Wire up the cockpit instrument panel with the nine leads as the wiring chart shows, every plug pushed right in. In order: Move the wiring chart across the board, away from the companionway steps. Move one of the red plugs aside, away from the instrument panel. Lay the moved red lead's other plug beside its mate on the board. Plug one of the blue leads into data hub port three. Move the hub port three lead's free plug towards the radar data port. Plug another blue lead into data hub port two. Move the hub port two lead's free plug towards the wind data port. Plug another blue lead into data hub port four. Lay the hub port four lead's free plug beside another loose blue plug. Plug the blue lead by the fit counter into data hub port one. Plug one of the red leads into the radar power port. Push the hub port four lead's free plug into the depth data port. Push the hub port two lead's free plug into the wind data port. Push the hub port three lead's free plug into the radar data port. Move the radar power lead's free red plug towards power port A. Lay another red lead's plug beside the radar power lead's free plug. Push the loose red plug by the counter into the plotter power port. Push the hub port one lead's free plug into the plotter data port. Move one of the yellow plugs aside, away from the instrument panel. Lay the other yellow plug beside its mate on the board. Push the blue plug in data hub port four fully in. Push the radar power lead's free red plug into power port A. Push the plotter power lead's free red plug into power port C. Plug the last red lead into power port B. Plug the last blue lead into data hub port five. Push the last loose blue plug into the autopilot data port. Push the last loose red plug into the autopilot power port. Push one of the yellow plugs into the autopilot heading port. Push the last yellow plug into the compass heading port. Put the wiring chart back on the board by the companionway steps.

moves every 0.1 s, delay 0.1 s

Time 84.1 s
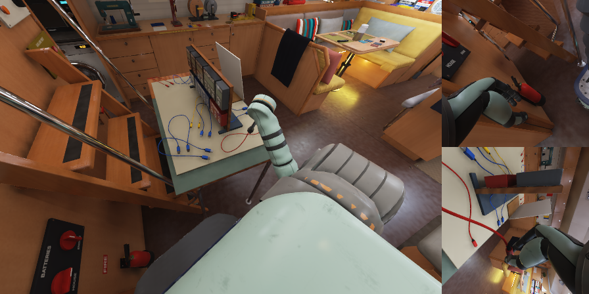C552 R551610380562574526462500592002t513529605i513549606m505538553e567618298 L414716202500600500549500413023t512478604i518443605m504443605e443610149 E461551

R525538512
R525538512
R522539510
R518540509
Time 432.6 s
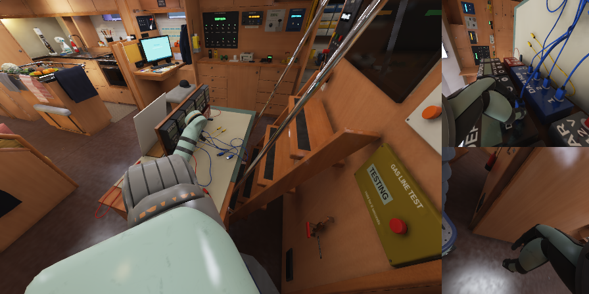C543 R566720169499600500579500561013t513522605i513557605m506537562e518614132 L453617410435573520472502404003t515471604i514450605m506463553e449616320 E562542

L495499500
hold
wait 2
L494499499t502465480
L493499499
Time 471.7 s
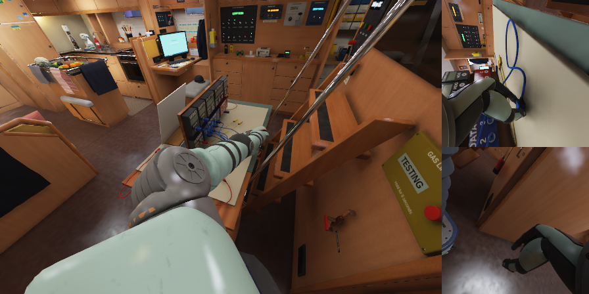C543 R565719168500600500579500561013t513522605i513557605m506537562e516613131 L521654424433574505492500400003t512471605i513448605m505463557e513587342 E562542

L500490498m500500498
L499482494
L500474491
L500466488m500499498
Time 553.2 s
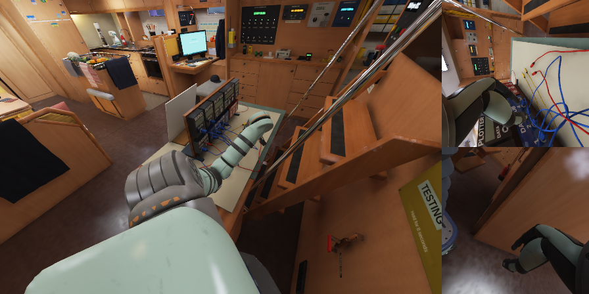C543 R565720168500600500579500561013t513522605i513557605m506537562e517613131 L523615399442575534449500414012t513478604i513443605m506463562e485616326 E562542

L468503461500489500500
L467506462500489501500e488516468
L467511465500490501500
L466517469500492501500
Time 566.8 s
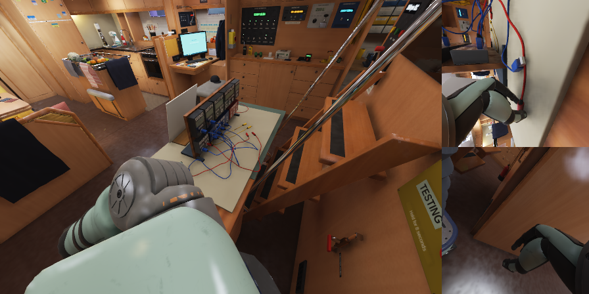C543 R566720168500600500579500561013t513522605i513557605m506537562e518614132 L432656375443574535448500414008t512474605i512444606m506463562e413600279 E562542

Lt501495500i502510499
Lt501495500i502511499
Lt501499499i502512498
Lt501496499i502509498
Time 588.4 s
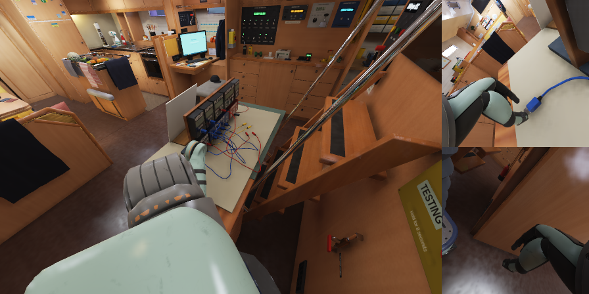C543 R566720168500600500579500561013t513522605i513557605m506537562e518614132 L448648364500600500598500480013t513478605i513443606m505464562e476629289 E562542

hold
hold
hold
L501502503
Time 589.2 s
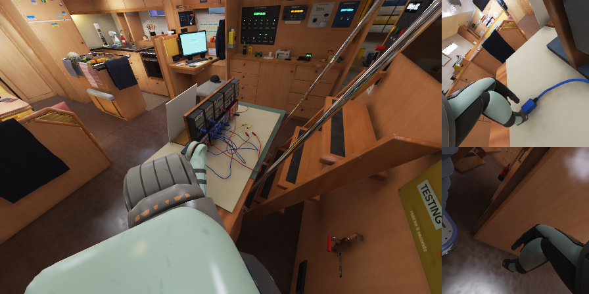C543 R566720168500600500579500561013t513522605i513557605m506537562e518614132 L449651367500600500598500480013t513479605i513443606m505464562e475629291 E562542

L501510504
L500507502
L500505500
hold
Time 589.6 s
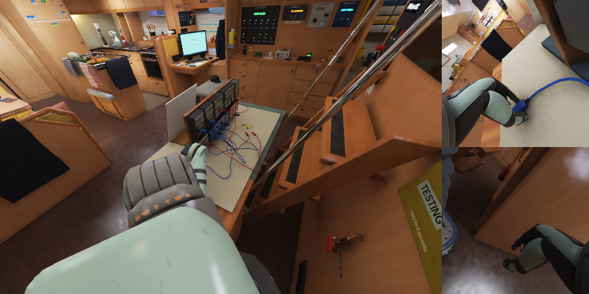C543 R566720168500600500579500561013t513522605i513557605m506537562e518614132 L449656369500600500598500480013t513479605i513443606m505464562e474629291 E562542

hold
Lt500497500i500504500
Lt500495500i500506500
Lt500495500i500507500
Lt500495500i501508499
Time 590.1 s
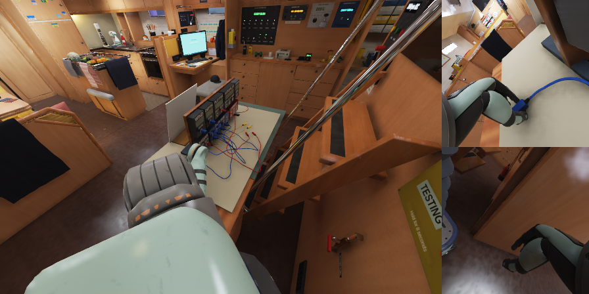C543 R566720168500600500579500561013t513522605i513557605m506537562e518614132 L449656369500600500598501480010t513476605i513444606m505464562e474629291 E562542

L501501500t500495500i501510499
Lt500495500i501510499
Lt500499499i501506498
Lt501493497i502511496m500500499
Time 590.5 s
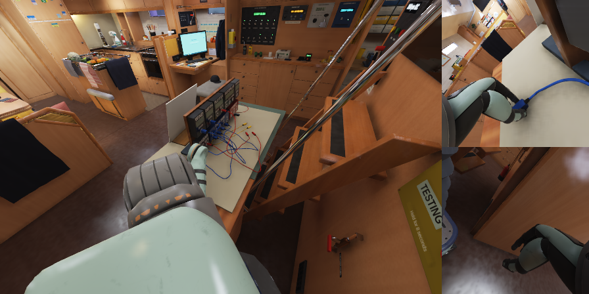C543 R566720168500600500579500561013t513522605i513557605m506537562e518614132 L449656369499600500598501481005t513473605i513446607m505464562e474629291 E562542

Lt501487495i503517493m500500497
Lt502483494i504519493
Li503518493m500500497
Lm500500497
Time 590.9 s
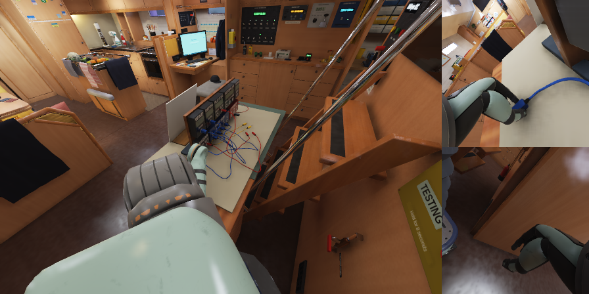C543 R566720168500600500579500561013t513522605i513557605m506537562e518614132 L449656369499600500598501481003t513472604i514449606m505463560e474629291 E562542

hold
Lm500500497
hold
hold
L500498500m500500498
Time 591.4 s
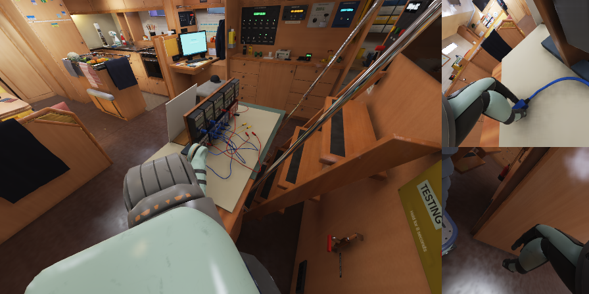C543 R566720168500600500579500561013t513522605i513557605m506537562e518614132 L449656369500600500598500480003t513472604i513449606m505463556e474629291 E562542

L499495501500502500500
L498492502500507500500
L497491503500513500500m500499498e480500494
L496494504500521500500e467498489
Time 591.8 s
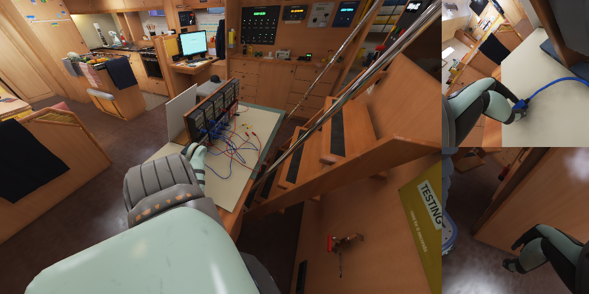C543 R566720168500600500579500561013t513522605i513557605m506537562e518614131 L448654369500600500597500476003t513472604i513449606m505463554e472629291 E562542

L495496505500527500500e459496486
L494497505500530499500
L495498506500532499500
L495498506500532499500e443480489
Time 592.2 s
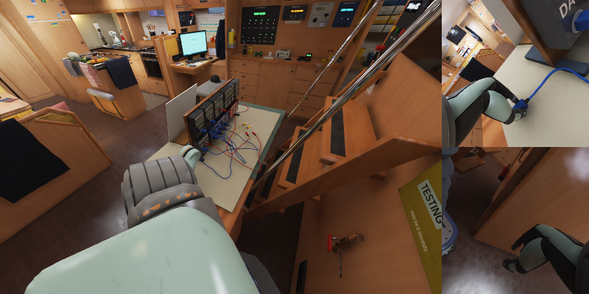C543 R566720168500600500579500561013t513522605i513557605m506537562e518613132 L446653371499600500577501437004t513472604i513449606m505462553e456627286 E562542

L495498506500532499500e432469493
L495498505500532499500e437465496
L495499505500531499500e450466498
L495499506500529499500e462469500
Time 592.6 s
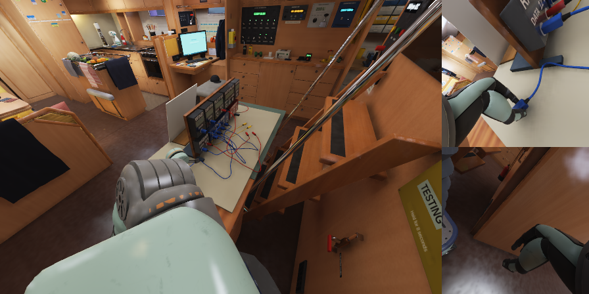C543 R566720168500600500579500561013t513522605i513557605m506537562e518613132 L444653374499600500539500408004t513472604i513449606m505462553e431616283 E562542

L496500506500526499500
L498503505500518499500
L498505505501510499500
L499504504501505499500
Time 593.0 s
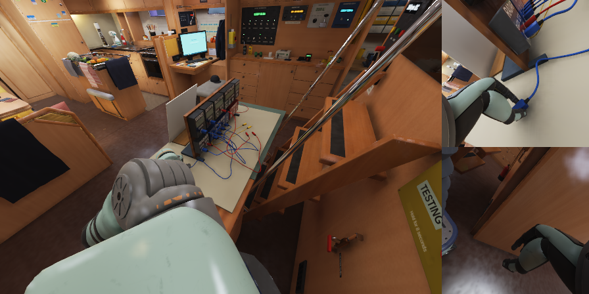C543 R566720168500600500579500561013t513522605i513557605m506537562e518614132 L442654376499600500508500400004t513472604i513449606m505462553e418606284 E562542

L500503502
hold
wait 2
Lt501491497i501509497
Lt501500500i500501500
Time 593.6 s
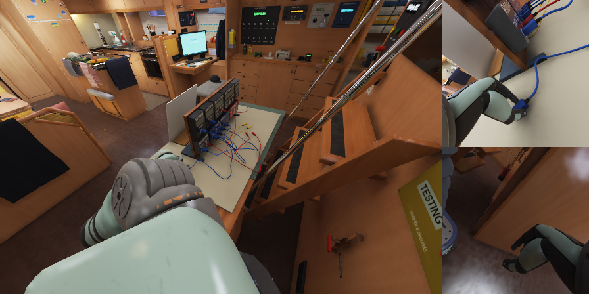C543 R566720168500600500579500561013t513522605i513557605m506537562e518614132 L442656377500600501505501400004t513472604i513449606m505462553e417605285 E562542

Lt500501500i500499500
Lt500501500i500498500
Lt500502500i500498500
Lt500503500i500498500
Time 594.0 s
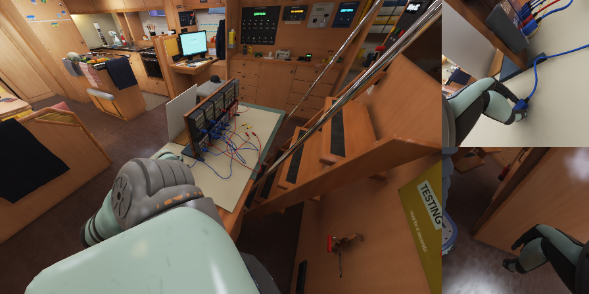C543 R566720168500600500579500561013t513522605i513557605m506537562e518614132 L442656377500600501505501400007t513474605i513447606m505462553e417605285 E562542

Lt500505500i500496500m500501503
Lt499504500m500502504
Lt499502500m500501506
Lm500500503
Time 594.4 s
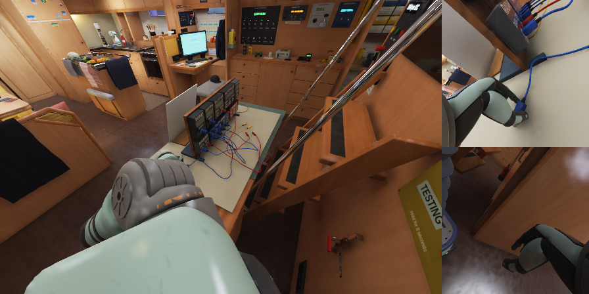C543 R566720168500600500579500561013t513522605i513557605m506537562e518614132 L442656377500600501505501400012t513478605i513443606m505463555e417605285 E562542

Li500500499m500500502
Lm500500502
L501496500500500501500
L501489500499500502500m500500502
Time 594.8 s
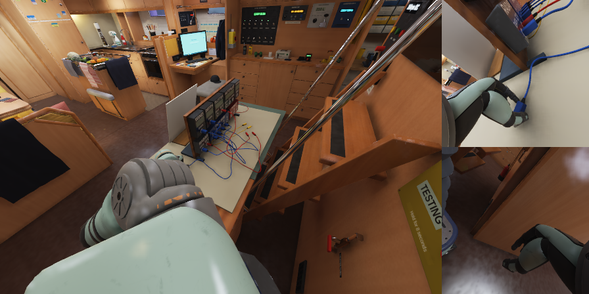C543 R566720168500600500579500561013t513522605i513557605m506537562e518614132 L442656377500600501505501400013t513479605i513443605m505464559e417605285 E562542

L502486500499500507500m500500502
L503488500499499516500
L505491501498499522500m500500502
L505494501498499526500m500499501
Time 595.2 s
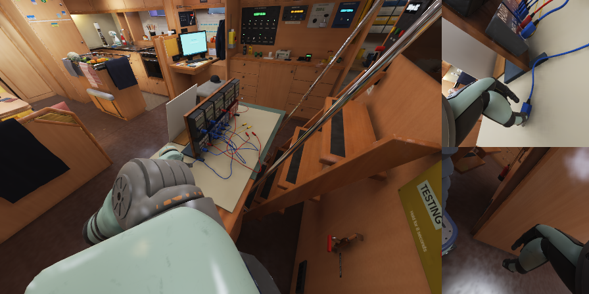C543 R566720168500600500579500561013t513522605i513557605m506537562e518614132 L442651377483599499506500400013t512479605i513442605m505464561e418605287 E562542

L505496501498499528500
L505497501498498529500
L505497501498498526500
L505498501499499520500
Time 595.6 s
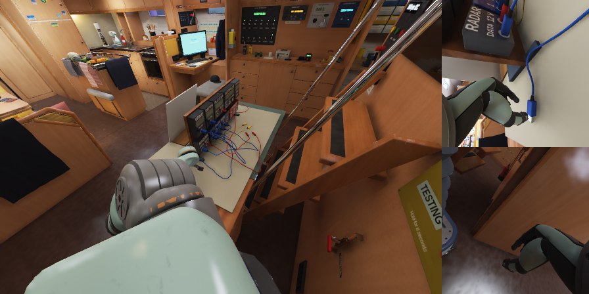C543 R566720168500600500579500561013t513522605i513557605m506537562e518614132 L442649377446584496508500400013t512479605i513442605m505463562e425611293 E562542

L503498500499500513500
hold
L501499500
hold
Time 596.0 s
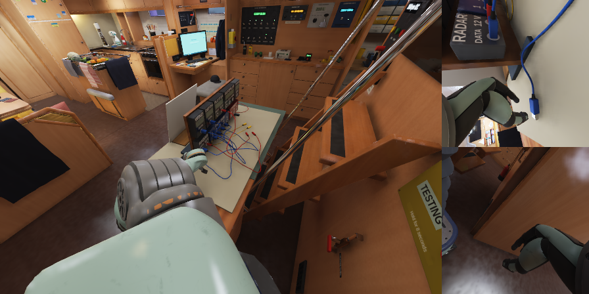C543 R566720168500600500579500561013t513522605i513557605m506537562e518614132 L442649377433574495508500400013t512479605i513442605m505463562e429614296 E562542

hold
L500499501500493500500
L499499501500485500500e521514507
L499499502500479500500
L498498502500476501500
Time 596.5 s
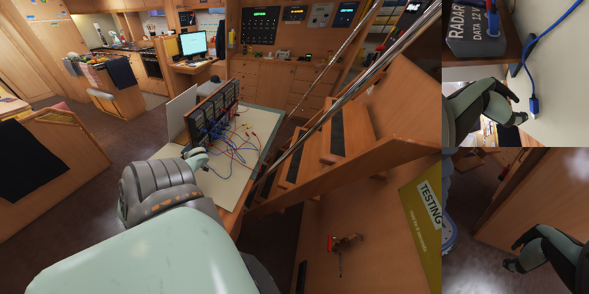C543 R566720168500600500579500561013t513522605i513557605m506537562e518614132 L442649377435575487519500402013t512479605i513442605m505463562e434616298 E562542

L499498501500478501500
L500499501500483501500
L500499500500490501500
L500498499500497500500
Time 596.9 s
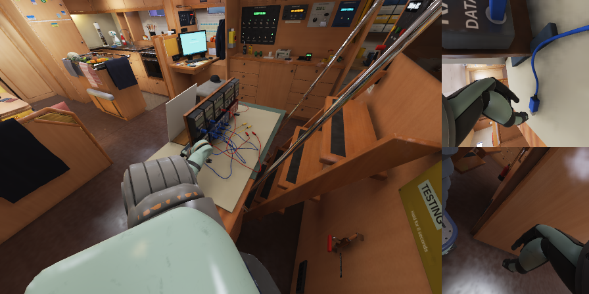C543 R566719168500600500579500561013t513522605i513557605m506537562e518613131 L441648377442574468549500413013t512479605i513442605m505463562e449623303 E562542

hold
hold
hold
hold
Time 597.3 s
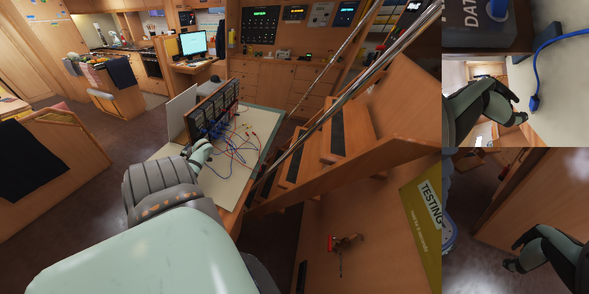C543 R566719168500600500579500561013t513522605i513557605m506537562e518613131 L441648377443574466551500414013t512479605i513442605m505463562e451623303 E562542

L500504501
L500510500
L501513500
L501514500500499500500
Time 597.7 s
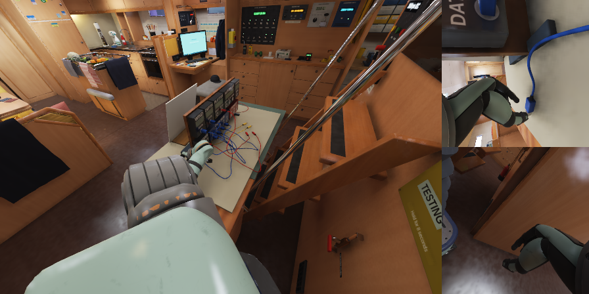C543 R566719168500600500579500561013t513522605i513557605m506537562e518613131 L441651377442574466551500414013t512479605i513442605m505463562e450623303 E562542

L500511500
L500507500500500500500e496498501
L501503500
hold
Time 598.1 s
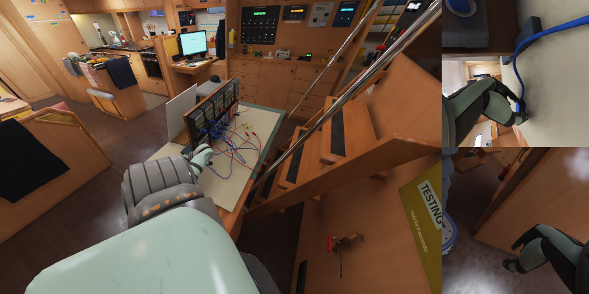C543 R566719168500600500579500561013t513522605i513557605m506537562e518613131 L441656377442574465552500414013t512479605i513442605m505463562e450623303 E562542

Lt501500500
Lt501495500i500504500
hold
Lt501495500
Lt501494500i500504500
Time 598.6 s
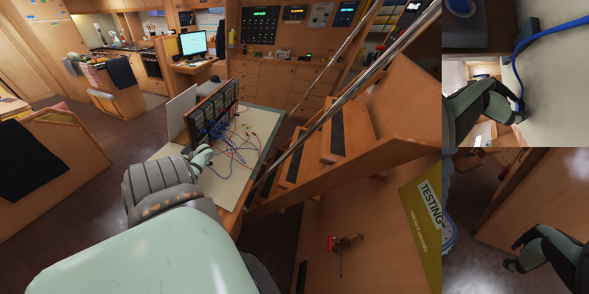C543 R566720168500600500579500561013t513522605i513557605m506537562e518613132 L441656377443574465552500414009t512476605i513445605m505463562e450623304 E562542

Lt501494500i500504500
Lt501494500i501505500
Lt501498499
Lt501493498i501506498
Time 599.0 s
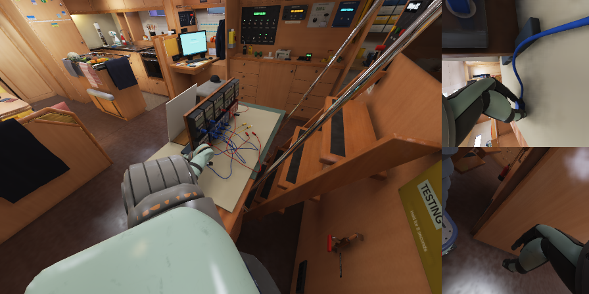C543 R566720168500600500579500561013t513522605i513557605m506537562e518613132 L441656377443574465552500414005t512473605i513447606m505463562e450623304 E562542

Lt502487495i502512495m500500497
Lt502482494i503517494
Lt502483494
Lt502484494m500500497
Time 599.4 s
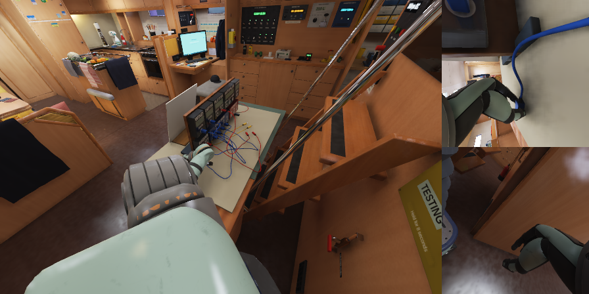C543 R566720168500600500579500561013t513522605i513557605m506537562e518613131 L441656377442574466552500414003t512471604i513448605m505463560e450623304 E562542

Li502516494
Lm500500497
hold
L500498500t501489496i502512496m500500498
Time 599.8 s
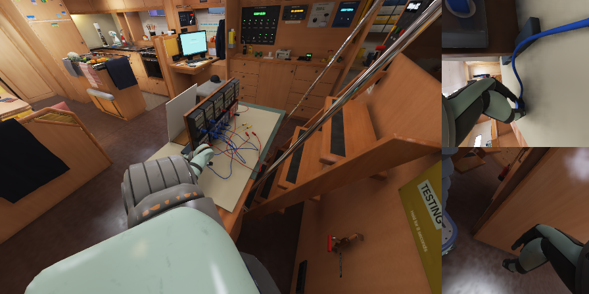C543 R566720168500600500579500561013t513522605i513557605m506537562e518613131 L441656377442574466552500414003t512471604i513448605m506463557e450623304 E562542

L500495499t501487495i502513495m500500498
L501490497500501500500t502488496i502512496m500500498
L503484494500504500500t501493498i501507498m500500498
L504478491500507500500m500499498
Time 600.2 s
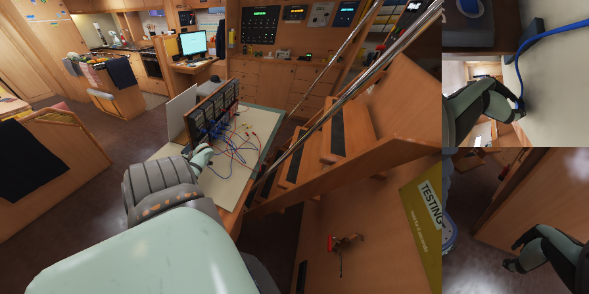C543 R566719168500600500579500561013t513522605i513557605m506537562e518613131 L441653376442574466550500414003t512471604i513448605m506463554e449623303 E562542

L506475489500510501500t501492498i501508498
L511474487500513501500t501490497i501510497
L517475486499515500500t501488496i502511496e488497487
L524479487499516500500t501487496i502513496
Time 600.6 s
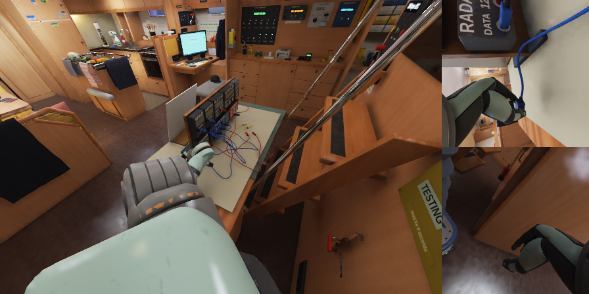C543 R566720168500600500579500561013t513522605i513557605m506537562e518613131 L445643371437574477534501406004t512471604i513448605m506462553e446623297 E562542

L530483488500517500500t502485495i503514495
L535485490500517500500t502484494i503515494
L540487492499516501500
L544488493499515501500i502516494e511504506
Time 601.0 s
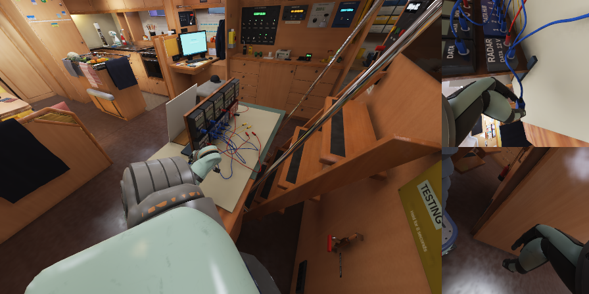C543 R566720168500600500579500561013t513522605i513557605m506537562e518614132 L457637367434574492512501401004t512471604i514448605m506462553e443622293 E562542

L547489495500514500500e516505509
L548488498500512499500e523507512
L549486501499511499500e530507516
L547482505499510500500t502489497i501511496
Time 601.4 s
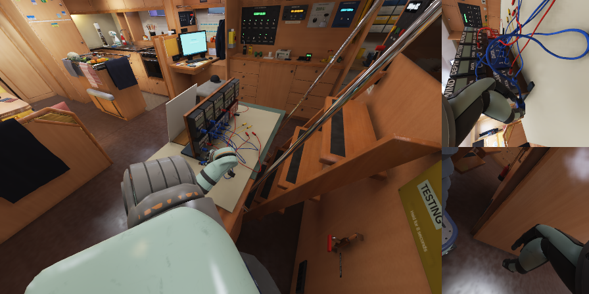C543 R566720168500600500579500561013t513522605i513557605m506537562e518613132 L479631365433574508489500401001t512469604i514450605m506462553e450624296 E562542

L543478510500509500500t502490497i500510496
L539474515500509500500t502492498i500508497
L535469520500508500500t502493498i501507498
L532467523500507500500t501494499i501505499e536491532
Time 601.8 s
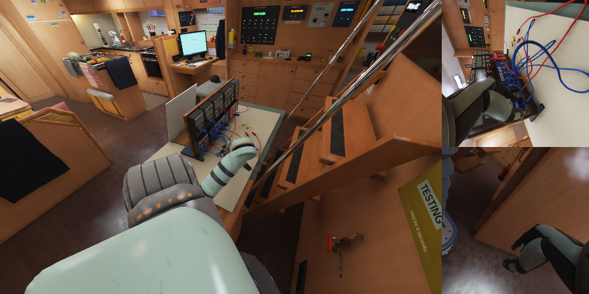C543 R566720168500600500579500561013t513522605i513557605m506537562e518613132 L498621370435574517475500403002t513470604i513450604m506462553e466626306 E562542

L530468526500507500500t500493498e532486534
L527469530500507500500t500494498e527483534
L525471534501507499500t500493497i501508497e520479535
L522474538501507499500t500492497i501510497e512476535
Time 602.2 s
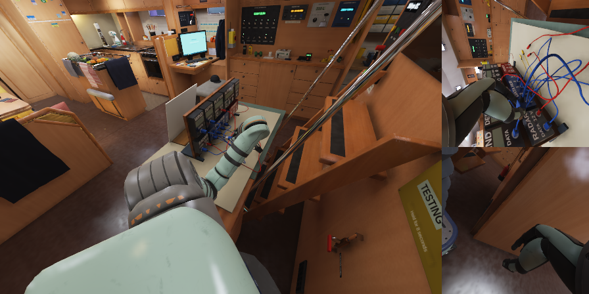C543 R565720168500600500579500561013t513522605i513557605m506537562e517613131 L509609381436574522466499406002t513470604i513449605m506462553e481620320 E562542

L519478541501507500500t501490496i502511496e505474535
L515485543501507500500t501488496i502512496e497473534
L511494544501506499500t502486495i502513495e491474531
L506502544501504499500i502514495e486475526
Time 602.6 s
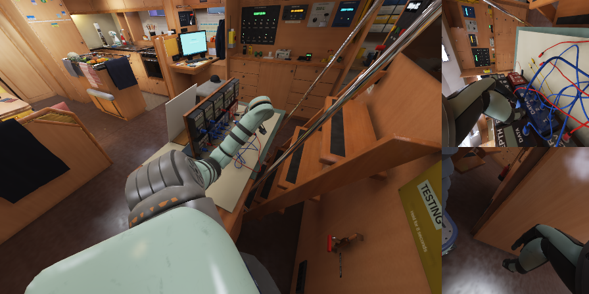C543 R565720168500600500579500561013t513522605i513557605m506537562e517613131 L518600399438574528458499409002t513470604i514450605m506462553e485609335 E562542

L500511543502503499500t502486495
L494515540502503499500
L488517535
L482515529
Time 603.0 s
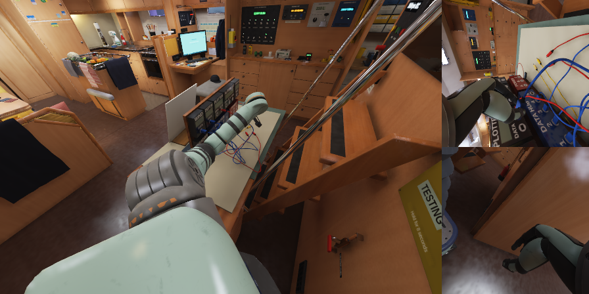C543 R565720168500600500579500561013t513522605i513557605m506537562e517613131 L519604420440573532454500411001t513470604i513450605m506462553e480599345 E562542

L477513523502501499500
L475510518
L475507515
L479504511t501487496i502512495
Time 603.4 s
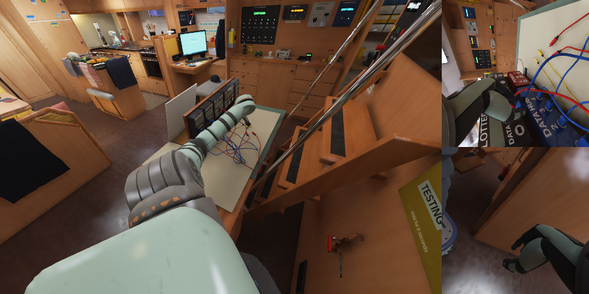C543 R566720168500600500579500561013t513522605i513557605m506537562e518613131 L509610430440573533453502412001t513470604i513450605m506462553e473595347 E562542

L484502508t501489497i502511496
L489501505t501494498i501506498
L493498503i501505498
L496498501
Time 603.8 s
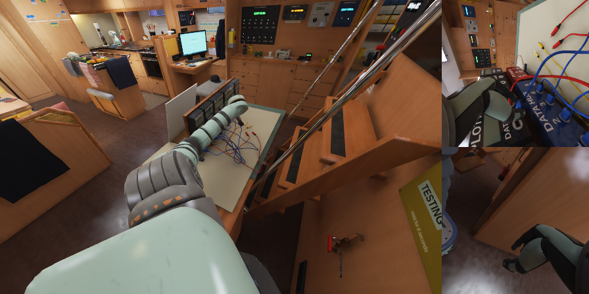C543 R566719168500600500579500561013t513522605i513557605m506537562e518613131 L503612434441573533453502412003t512471604i513449605m506462553e468594348 E562542

hold
hold
L500498499
hold
hold
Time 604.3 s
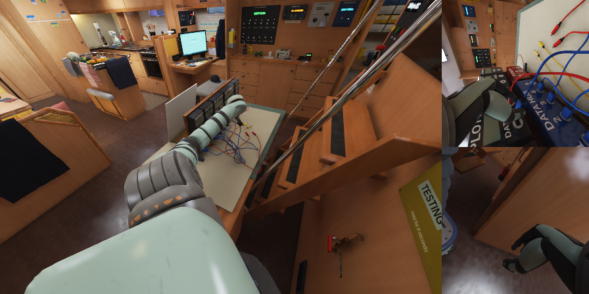C543 R566720168500600500579500561013t513522605i513557605m506537562e518613131 L502612434441573534453502412003t513471604i513449605m506462553e467593348 E562542

hold
hold
L499497498
hold
hold
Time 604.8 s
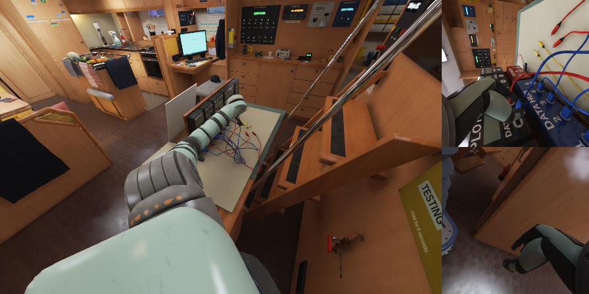C543 R566720168500600500579500561013t513522605i513557605m506537562e518613131 L502611434441573534453502412003t513471604i513449605m506462553e467594348 E562542

hold
hold
hold
hold
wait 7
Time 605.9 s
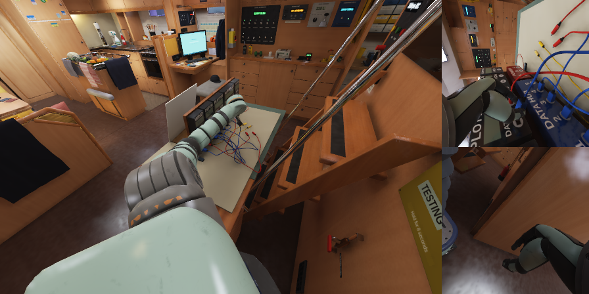C543 R566720168500600500579500561013t513522605i513557605m506537562e518613131 L502611434441573534453502412002t513470604i513449604m506462553e467594348 E562542

hold
hold
hold
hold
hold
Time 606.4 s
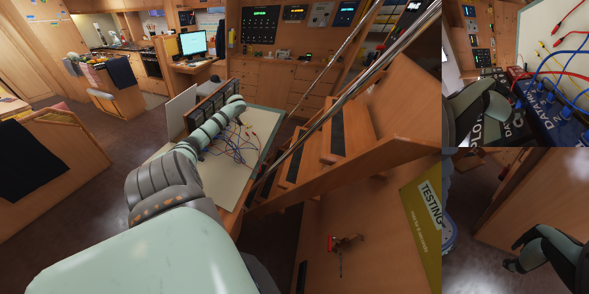C543 R566720168500600500579500561013t513522605i513557605m506537562e518613131 L502611434441573534453502412002t513470604i513449604m506462553e467594348 E562542

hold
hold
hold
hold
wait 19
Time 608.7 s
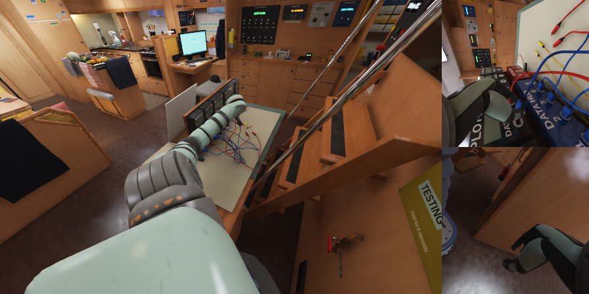C543 R566720168500600500579500561013t513522605i513557605m506537562e518613131 L502611434441573534453502412002t513470604i513449604m506462553e467594348 E562542

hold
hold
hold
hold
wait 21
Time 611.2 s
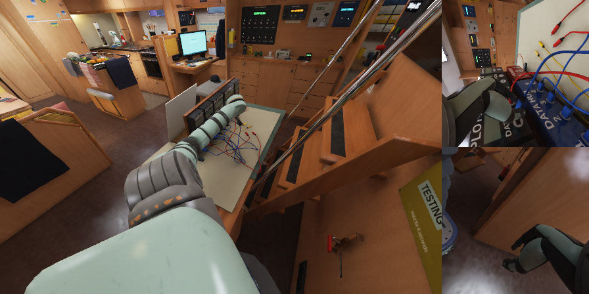C543 R566720168500600500579500561013t513522605i513557605m506537562e518613131 L502611434441573534453502412002t512470604i513449604m506462553e467594348 E562542

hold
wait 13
L500498499499500500500
L499498500497501497500
L497497501495502493500
